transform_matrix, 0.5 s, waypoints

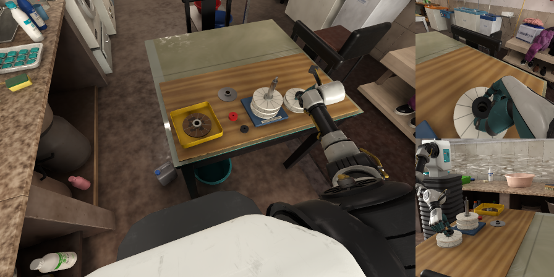R 501 -636 65, 47 17 -87, 33 -94 0, 25, tips 15 17 124, 15 72 125, 6 43 72, -10 40 64, -21 40 58. Base. Camera 69 -27 670, 48 -16 -86, -31 -95 0
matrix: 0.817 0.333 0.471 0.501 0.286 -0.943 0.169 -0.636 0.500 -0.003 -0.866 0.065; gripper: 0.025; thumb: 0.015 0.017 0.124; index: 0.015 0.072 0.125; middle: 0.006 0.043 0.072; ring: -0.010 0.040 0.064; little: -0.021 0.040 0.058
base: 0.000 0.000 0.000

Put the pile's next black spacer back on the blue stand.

matrix: 0.817 0.333 0.471 0.501 0.286 -0.943 0.169 -0.626 0.500 -0.004 -0.866 0.115; gripper: 0.010; thumb: 0.016 0.033 0.121; index: 0.016 0.057 0.122; middle: 0.006 0.043 0.066; ring: -0.010 0.040 0.059; little: -0.021 0.040 0.054
